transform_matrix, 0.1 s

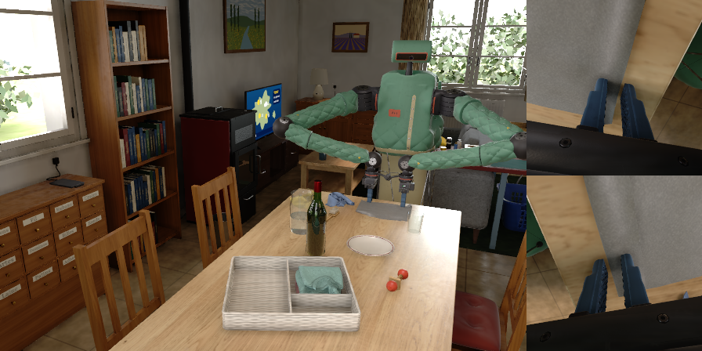R 482 -83 14, 7 1 -100, 100 5 7, 17. L 473 83 13, 7 0 -100, -100 -5 -7, 17. Base. Camera 2655 320 811, -87 -40 -30, -42 91 0
right matrix: -0.048 0.996 0.071 0.482 0.999 0.048 0.006 -0.083 0.002 0.072 -0.997 0.014; gripper: 0.017
left matrix: 0.048 -0.996 0.071 0.473 -0.999 -0.048 0.004 0.083 -0.001 -0.071 -0.997 0.013; gripper: 0.017
base: 0.000 0.000 0.000

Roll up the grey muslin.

right matrix: -0.048 0.996 0.078 0.485 0.999 0.048 0.003 -0.083 -0.001 0.078 -0.997 0.014; gripper: 0.011
left matrix: 0.049 -0.996 0.079 0.477 -0.999 -0.049 0.001 0.083 0.003 -0.079 -0.997 0.013; gripper: 0.012
